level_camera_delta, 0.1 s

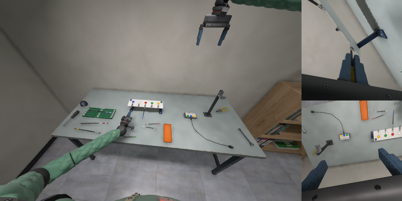R 328 138 639, 0 100 0, -100 0 4, 110. L -211 761 660, 17 7 98, -74 67 8, 5. Camera 879, 0 67 74, 100 0 0

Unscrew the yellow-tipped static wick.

R501500500500500500500 L500500500498500487511
